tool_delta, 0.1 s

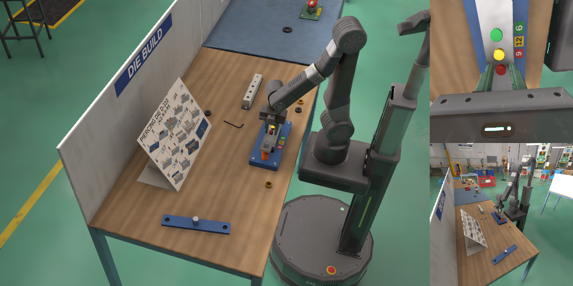R 226 1377 1402, 0 100 0, 95 0 -33, 30. Base. Camera 1493, -1 72 70, 100 2 0

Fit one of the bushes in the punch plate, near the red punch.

R496500478500500500500 B500500500
